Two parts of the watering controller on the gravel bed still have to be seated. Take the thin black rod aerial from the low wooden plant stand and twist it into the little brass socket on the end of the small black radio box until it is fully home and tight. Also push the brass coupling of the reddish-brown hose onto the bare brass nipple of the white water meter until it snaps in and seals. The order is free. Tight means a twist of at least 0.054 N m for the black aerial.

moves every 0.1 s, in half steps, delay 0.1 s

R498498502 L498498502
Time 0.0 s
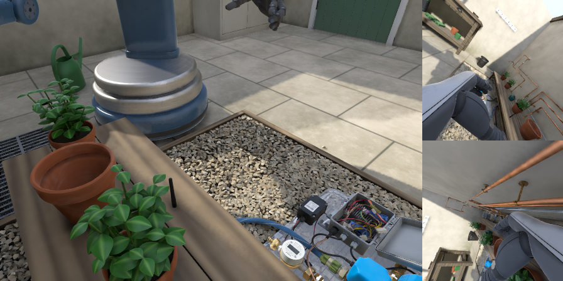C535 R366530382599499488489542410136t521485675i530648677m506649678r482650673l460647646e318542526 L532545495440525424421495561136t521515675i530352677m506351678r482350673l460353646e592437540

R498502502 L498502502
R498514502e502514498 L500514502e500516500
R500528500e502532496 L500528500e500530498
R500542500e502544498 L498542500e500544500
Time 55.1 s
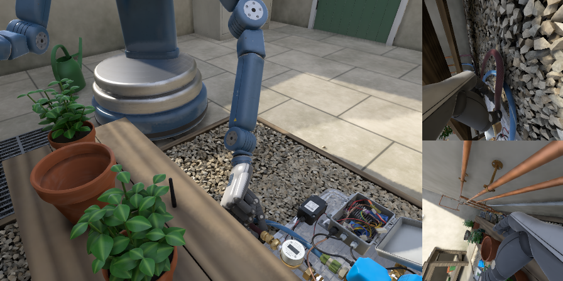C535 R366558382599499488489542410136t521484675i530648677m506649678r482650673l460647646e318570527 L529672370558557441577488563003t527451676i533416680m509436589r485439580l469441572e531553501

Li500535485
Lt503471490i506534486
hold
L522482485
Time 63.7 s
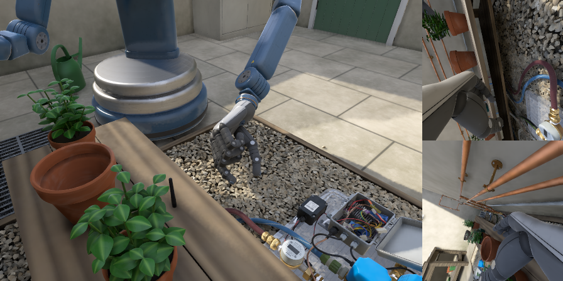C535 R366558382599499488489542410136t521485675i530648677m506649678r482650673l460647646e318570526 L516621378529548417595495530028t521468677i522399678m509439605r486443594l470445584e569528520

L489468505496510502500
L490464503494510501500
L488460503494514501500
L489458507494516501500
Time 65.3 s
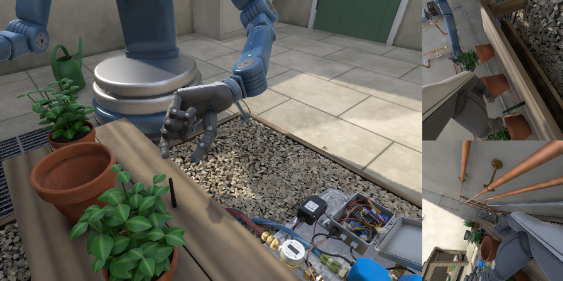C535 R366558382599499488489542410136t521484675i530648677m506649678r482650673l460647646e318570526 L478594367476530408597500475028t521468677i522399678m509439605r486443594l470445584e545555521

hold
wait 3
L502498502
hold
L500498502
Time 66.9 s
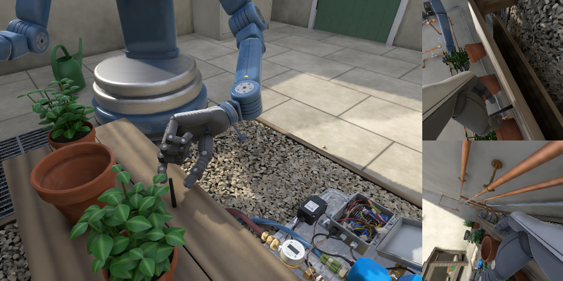C535 R366558382599499488489542410136t521485675i530648677m506649678r482650673l460647646e318570526 L475608359476530408597500474019t521461677i522404678m509439605r486443594l470445584e532560513

L493516477t500499500i500501500m499500500r500501500l500500501
L496506486t501492498i501508498m500500499r500500498l500500499
Lt499507501i499495501m500500502r500500502l500500502
Li499497501
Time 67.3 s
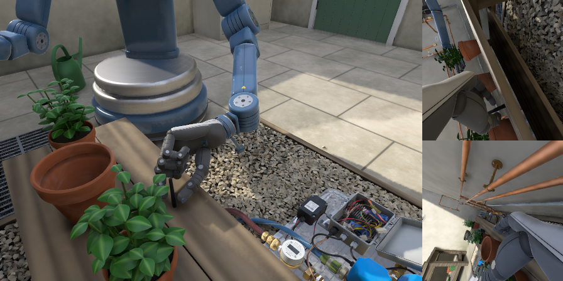C535 R366558382599499488489542410136t521485675i530648677m506649678r482650673l460647646e318570527 L474613354476530408597500475009t522455676i523410677m509439604r486443593l470444584e526560507

hold
Lt500500501
L498496498t500496501i500503500
L498496496t500495500i500505500
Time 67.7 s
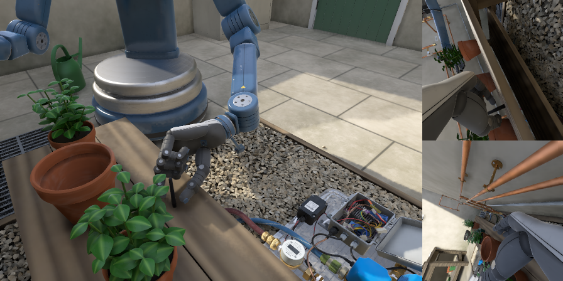C535 R366558382599499488489542410136t521485675i530648677m506649678r482650673l460647646e318570527 L474613354476530408597500475015t521460676i522407678m509439605r486443594l469444585e527560507

Lt500495500i500505500
Lt500495500i500505500
Li500505500
Lt500496500i500505500
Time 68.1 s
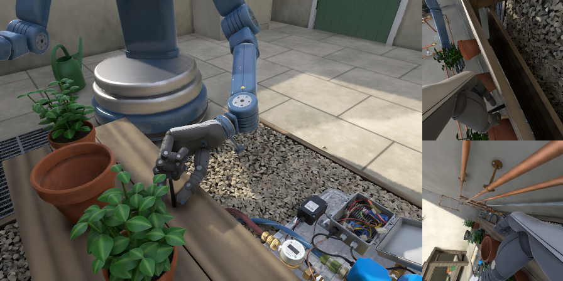C535 R366558382599499488489542410136t521484675i530648677m506649678r482650673l460647646e318570527 L474613354476530408597500475006t521453677i522413678m509439605r486443594l469444585e526560506

Lt500495500i501505500
Lt500495500i501505500
Lt500495500i501505500
Lt500499500i500502500
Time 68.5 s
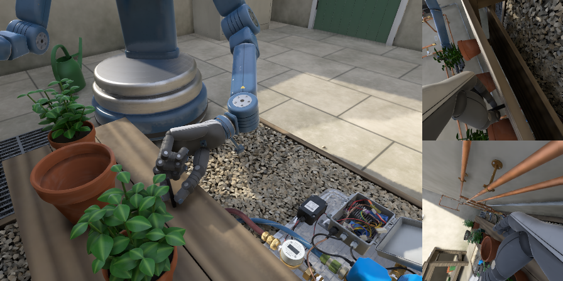C535 R366558382599499488489542410136t521484675i530648677m506649678r482650673l460647646e318570526 L474613354476530408597500475000t521448677i523419678m509439605r486443594l469444585e526560506

Lt501489496i502512496m500500498r500500498l501500498
Lt502477491i504523490m500500495r500500496l501499496
Lt504468486i506530485r500500496
Lt503469487i505529486m500500495r500500496l501499496
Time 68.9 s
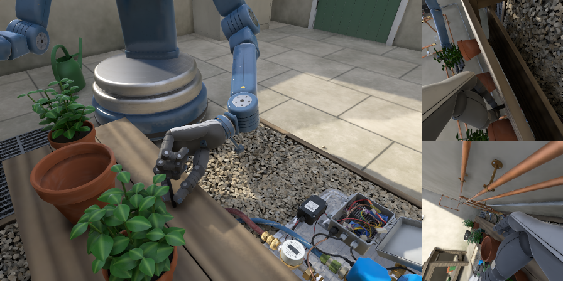C535 R366558382599499488489542410136t521484675i530648677m506649678r482650673l460647646e318570526 L474613354476530408597500475000t522446676i523421678m509438603r486443592l470444583e526560507

Lt504469487i506529487m500500495r500500496l501499497
Lr500500496l501499497
Lm500500496r500499496l500499497
Li506530487m500500496r500499496l500500497
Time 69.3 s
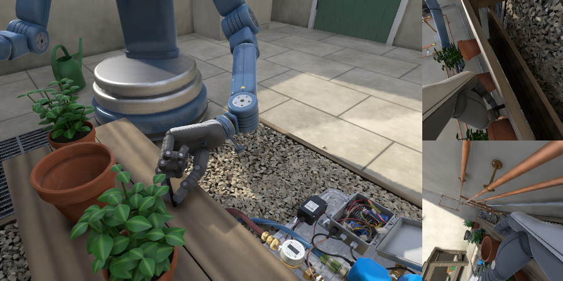C535 R366558382599499488489542410136t521484675i530648677m506649678r482650673l460647646e318570526 L474613354476530408597500475000t521445676i523421678m509438597r486443587l470442578e526560507

Lm500500496r500499496l500499497
Lm500500496r500499496l500499497
Lm500499496l500499497
Lr499498498
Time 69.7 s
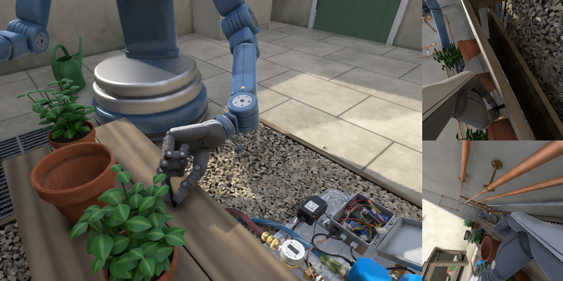C535 R366558382599499488489542410136t521484675i530648677m506649678r482650673l460647646e318570526 L474613354476530408597500475000t521445676i523421678m509438593r486442582l469441575e526560507

hold
hold
L501476510m500499499r500498499
L504456520
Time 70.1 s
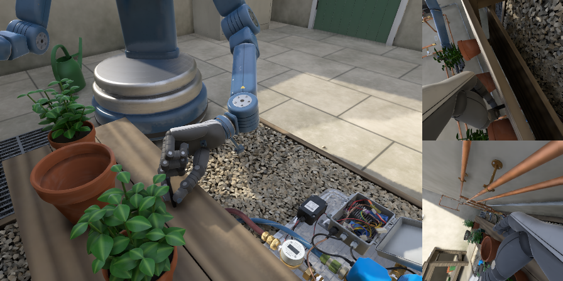C535 R366558382599499488489542410136t521484675i530648677m506649678r482650673l460647646e318570526 L474613354476530408597500475000t521445676i523421678m509437590r486440580l469441573e526560507

L518440532502496504500
L529440539505490509500
L542460535506484517500
L552486528509478523500e508518551
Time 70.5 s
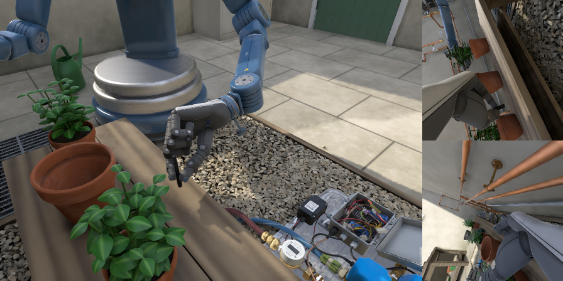C535 R366558382599499488489542410136t521485675i530648677m506649678r482650673l460647646e318570526 L479601361480532407598505481000t521445676i523421678m510436589r486439580l469441572e537558515

L557504523509476527500e496524549
L557504521509474525500e496520547
L557506521509474525500e497518545
L557506521511472525500e499516544
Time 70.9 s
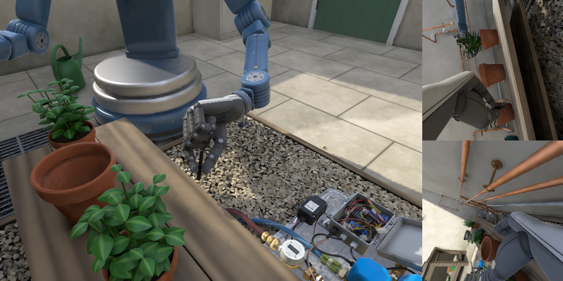C535 R366558382599499488489542410136t521485675i530648677m506649678r482650673l460647646e318570527 L491602365490538408597524499000t521445676i523421678m510436589r486439580l469441572e540560525

L557506523511472525500e499514542
L557504521509472525500e499512540
L557504521509474525500e501510538
L557504521511474523500e502510536
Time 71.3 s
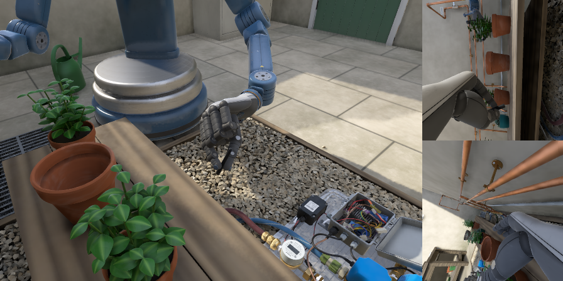C535 R366558382599499488489542410136t521484675i530648677m506649678r482650673l460647646e318570526 L504604370500545411589541520000t521445676i523421678m510436589r486439580l469441572e541562535

L557502521511472523500e502506534
L557502519511472523500
L559504519511472523500
L559504519511474523500
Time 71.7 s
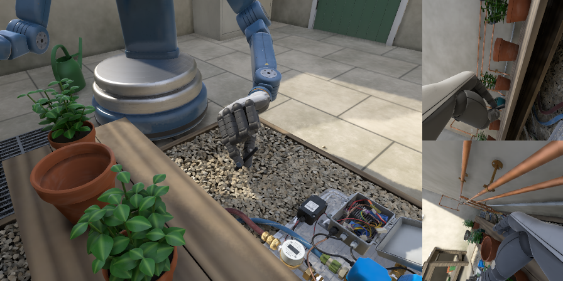C535 R366558382599499488489542410136t521484675i530648677m506649678r482650673l460647646e318570526 L517606374507554416575553540000t521445676i523421678m510436589r486439580l469441572e543563542

L557504521511474523500
L557502521509474523500
L559508521511472523500
L559510519511472523500
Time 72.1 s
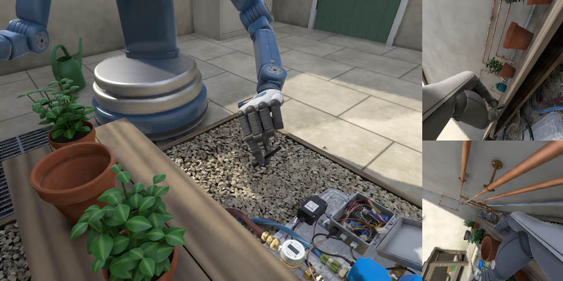C535 R366558382599499488489542410136t521484675i530648677m506649678r482650673l460647646e318570526 L530608379512563423555560557000t521445676i523421678m510436589r486439580l469441572e547561548

L559516521511474523500
L559520523511474523500
L561524523511474523500
L561528523511472523500
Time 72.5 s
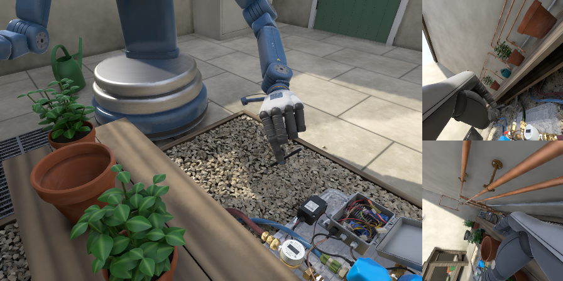C535 R366558382599499488489542410136t521484675i530648677m506649678r482650673l460647646e318570526 L543613383514572431531562571000t521445676i523421678m510436589r486439580l469441572e551558552

L561534523513472523500
L561538523513474523500
L563542523511474523500
L561544525511474525500
